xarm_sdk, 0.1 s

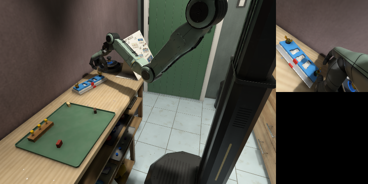R 727 -194 85, 1 -1 -100, 100 -2 1, 27, tips 22 24 129, 22 87 131, 8 53 77, -13 50 69. Base. Camera 65 713 585, 32 -78 -54, -93 -37 -2
arm.set_servo_cartesian([726.7, -193.9, 84.5, 179.6, 0.3, 88.9])
arm.set_gripper_position(198)
arm.move_thumb(21.9, 24.4, 129.3)
arm.move_index(22.0, 87.4, 131.2)
arm.move_middle(8.0, 53.2, 77.3)
arm.move_ring(-13.5, 50.5, 69.0)
base.move(0.0, 0.0, 0.0)

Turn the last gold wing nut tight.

arm.set_servo_cartesian([708.9, -182.1, 96.4, 179.7, 0.2, 88.9])
arm.set_gripper_position(285)
arm.move_thumb(18.9, 14.4, 142.3)
arm.move_index(20.0, 97.4, 143.2)
arm.move_middle(8.0, 51.2, 86.3)
arm.move_ring(-13.5, 49.5, 75.0)
base.move(0.1, 0.0, 0.0)
